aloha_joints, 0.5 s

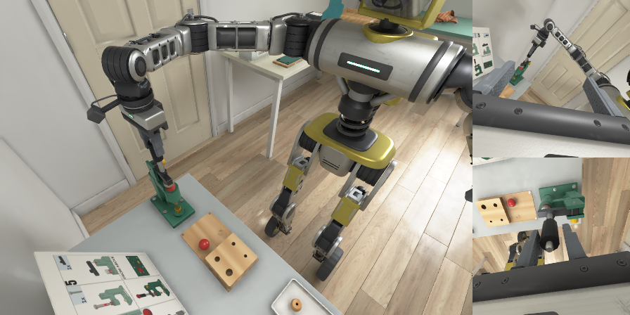R joints 92 46 -84 77 90 -97 -152, 527 -290 311, 0 0 -100, 6 -100 0, 36. L joints 31 37 25 118 -61 89 2, 359 226 529, 25 -97 -7, -88 -25 41, 110. Torso joints 459. Camera 684 157 700, -50 -50 -71, -70 71 -1
[0.542, 0.650, 0.435, 2.056, -1.064, 1.556, 0.042, 1.00, 1.606, 0.795, -1.471, 1.341, 1.565, -1.698, -2.655, 0.33, 0.459]

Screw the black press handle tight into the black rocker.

[0.542, 0.650, 0.434, 2.056, -1.064, 1.555, 0.043, 1.00, 1.604, 0.794, -1.470, 1.336, 1.566, -1.698, -2.655, 0.16, 0.459]
